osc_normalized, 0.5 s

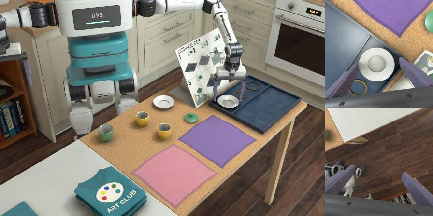R 353 -380 1074, 0 0 -100, 0 -100 0, 128. L 357 560 836, 0 0 -100, -26 -97 0, 110. Base. Camera 1737 -157 1931, -77 22 -61, 27 96 1

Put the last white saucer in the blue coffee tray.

[0.000, 0.000, 0.000, 0.000, 0.000, 0.000, -1.00, 0.274, -0.606, 0.059, 0.085, 0.109, -0.174, -1.00, 0.000, 0.000, 0.000]
